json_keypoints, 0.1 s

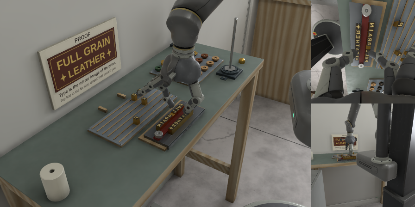R 487 47 71, 6 -2 -100, 95 -31 6, 32, tips 0 -29 176, 30 125 157, 0 26 178, -30 125 156. Base. Camera 333 833 631, 23 -79 -57, -97 -26 -3
{"arm": {"points": [480.0, 49.1, 191.2, 462.7, 55.1, 69.9, 511.8, 39.2, 73.1], "thumb": [0.0, -29.1, 176.3], "index": [30.3, 124.9, 156.9], "middle": [0.0, 25.9, 178.0], "ring": [-30.3, 124.9, 156.3]}, "base": [0.0, 0.0, 0.000]}

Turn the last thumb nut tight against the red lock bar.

{"arm": {"points": [465.2, 11.1, 191.0, 447.6, 10.4, 69.6, 498.3, 4.3, 73.1], "thumb": [0.0, -28.6, 176.2], "index": [30.3, 125.4, 156.4], "middle": [0.0, 26.2, 178.0], "ring": [-30.3, 125.5, 155.9]}}
